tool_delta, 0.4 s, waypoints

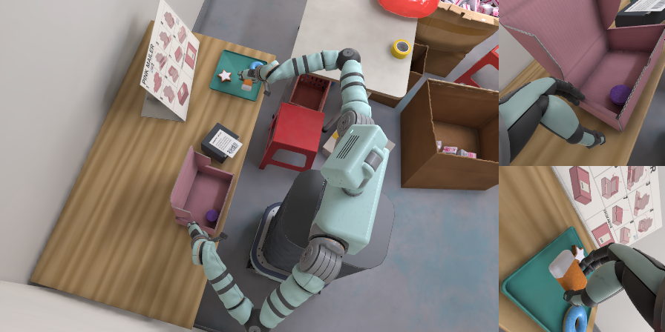R 122 1504 963, 8 95 30, -96 -1 27, 37, tips 13 15 104, 17 64 105, 3 65 105. L -50 1490 291, 27 95 15, 72 -10 -69, 60, tips 13 -3 104, 18 -75 105, 3 -75 105. Base. Camera 2380, 8 93 35, 100 -8 0

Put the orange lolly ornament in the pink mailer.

R620488431491500471485t501514497i500490498m500495499 L499500505498500500501t500500500i500498500m500500500 B500500500
